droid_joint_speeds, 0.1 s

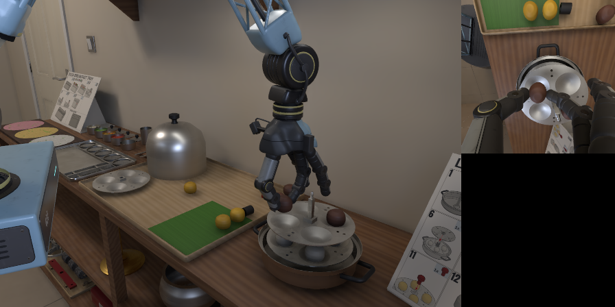R joints -1 29 0 119 -1 32 -14, 619 11 979, 0 0 -100, 96 28 0, 29, tips 0 -28 176, 30 101 173, 0 25 177, -30 101 173. Torso joints 566. Camera 260 -597 1328, 34 88 -34, 93 -37 -1

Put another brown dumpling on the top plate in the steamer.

[0.00, 0.00, 0.00, 0.00, 0.00, 0.00, 0.00, 0.90, 0.000, 0.000, 0.000, 0.000, 0.000, 0.000, 0.000, 0.000, 0.000, 0.000, 0.000, 0.000, 0.000]
